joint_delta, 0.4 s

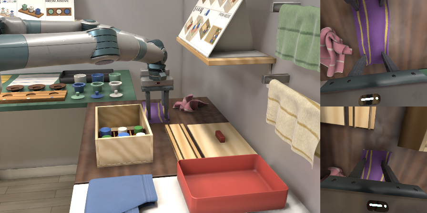R joints 92 -11 -114 46 -72 73 -32, 708 121 14, 2 0 -100, -100 6 -2, 60. L joints 86 35 -97 73 89 -80 -55, 726 281 14, 2 0 -100, -100 6 -2, 60. Torso joints 625. Base. Camera 476 -1122 532, 18 92 -35, 98 -19 0

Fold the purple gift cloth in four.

R503504495520494494516510 L499505500511498501506510 B500500500
